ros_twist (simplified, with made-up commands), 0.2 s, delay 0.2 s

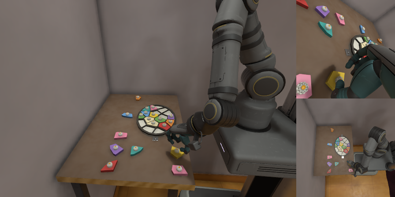R 329 126 899, 0 -1 -100, 71 -70 1, 17, tips 14 19 91, 14 60 92, 5 37 62. Base. Camera 383 513 1289, 9 -88 -47, -99 -10 -1

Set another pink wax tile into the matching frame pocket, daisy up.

twist: {linear: {x: -0.007, y: 0.038, z: -0.060}, angular: {x: 0.02, y: -0.01, z: 0.14}}
gripper: {position: 0.017}
thumb: {thumb_x: 0.000, thumb_y: 0.000, thumb_z: 0.000}
index: {index_x: 0.000, index_y: 0.000, index_z: 0.000}
middle: {middle_x: 0.000, middle_y: 0.000, middle_z: 0.000}
cmd_vel: {linear: {x: 0.000, y: 0.000}, angular: {z: 0.00}}
